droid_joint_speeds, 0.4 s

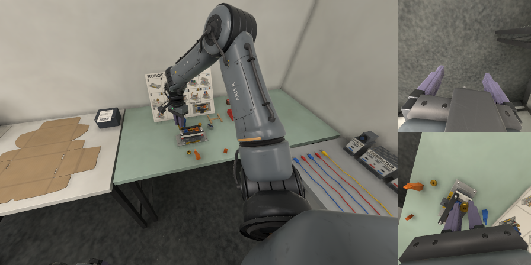R joints -20 138 -39 93 -21 41 -128, 336 -678 926, 0 0 -100, 87 -49 0, 20. L joints 27 -13 -37 83 18 -114 22, 487 -49 774, 0 0 -100, 0 -100 0, 94. Torso joints 309. Base. Head -84 44. Camera 169 -82 1446, 8 -72 -69, -99 -10 0

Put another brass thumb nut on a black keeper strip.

[-0.09, 0.19, -0.18, 0.24, 0.41, -0.10, -1.46, 1.00, 0.00, 0.00, 0.00, 0.00, 0.00, 0.00, 0.00, 0.00, 0.001, 0.000, 0.000, 0.000, 0.00, 0.00]
